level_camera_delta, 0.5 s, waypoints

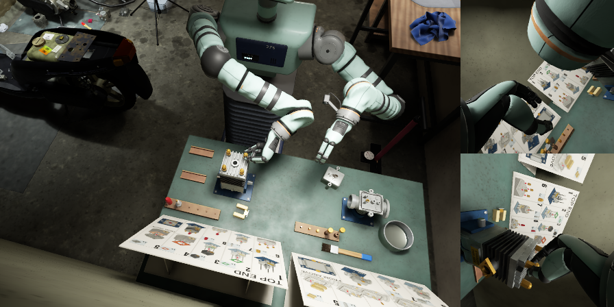R 44 768 392, -84 54 9, -11 -1 -99, 1, tips 11 28 104, 14 46 105, 5 38 53. L 264 727 372, -23 90 -37, 46 43 78, 37, tips 12 -14 105, 17 -64 105, 4 -64 106. Base. Camera 969, -1 89 46, 100 1 0

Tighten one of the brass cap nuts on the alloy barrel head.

R500500502501501500505t500496499i500504500m500500500 L500500501500500500499t500501500i500500500m500501500 B500499500
